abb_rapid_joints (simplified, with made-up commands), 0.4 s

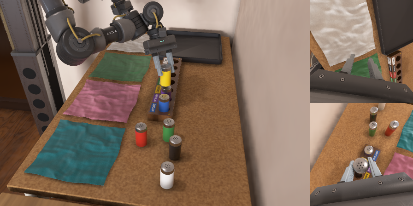R joints 26 31 -48 104 32 -109 70, 523 -341 162, 25 -44 -86, -87 -49 0, 39. L joints -4 23 -43 133 10 -98 90, 337 161 134, 34 -5 -94, 74 -61 30, 40. Torso joints 906. Base. Camera 503 -1211 677, -2 80 -61, 100 3 0
T_ROB_R: MoveAbsJ [26.4,31.1,-48.3,103.6,31.8,-109.1,69.9], v10, fine, tool0;
T_ROB_R: g_MoveTo 38.9;
T_ROB_L: MoveAbsJ [-3.9,23.5,-43.0,132.7,10.2,-97.9,90.3], v10, fine, tool0;
T_ROB_L: g_MoveTo 40.0;
Set_torso [906.3];
Set_base [0.0,0.0,0.0];

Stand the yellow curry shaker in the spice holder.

T_ROB_R: MoveAbsJ [29.6,23.9,-55.4,94.0,32.9,-106.7,75.7], v200, fine, tool0;
T_ROB_R: g_MoveTo 34.1;
T_ROB_L: MoveAbsJ [-3.8,23.5,-43.2,132.8,10.0,-98.1,90.7], v10, fine, tool0;
